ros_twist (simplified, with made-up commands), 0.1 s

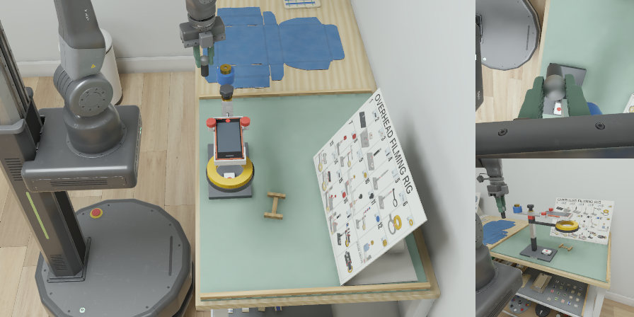R 367 114 281, 0 0 -100, 96 27 0, 24. Base. Camera 411 -1125 1285, 2 66 -75, 100 -4 -1

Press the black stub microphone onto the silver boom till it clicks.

twist: {linear: {x: -0.006, y: -0.184, z: 0.136}, angular: {x: 0.00, y: 0.00, z: 0.00}}
gripper: {position: 0.000}
cmd_vel: {linear: {x: 0.000, y: 0.000}, angular: {z: 0.00}}
